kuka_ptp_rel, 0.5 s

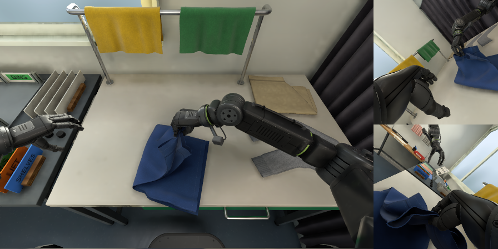R joints 48 35 -63 110 75 -47 -19, 446 31 921, 6 30 -95, 19 93 31, 1, tips 13 30 105, 19 44 106, 1 43 107, -11 38 102, -23 40 92. L joints 14 116 -50 126 31 24 48, 384 326 991, 30 -30 -91, -65 63 -42, 64, tips 12 -1 105, 18 -78 105, 3 -78 105, -10 -78 102, -23 -77 91. Torso joints 730. Base. Head 0 53. Camera 128 2 1392, 60 0 -80, 0 -100 0

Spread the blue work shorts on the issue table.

R: PTP_REL {A1 -15.15, A2 8.31, A3 8.69, A4 0.14, A5 25.33, A6 10.37, A7 -32.05}
R: GRIP(0.0)
L: PTP_REL {A1 -0.16, A2 -0.07, A3 0.10, A4 -0.19, A5 -0.08, A6 0.12, A7 0.09}
L: GRIP(63.5)
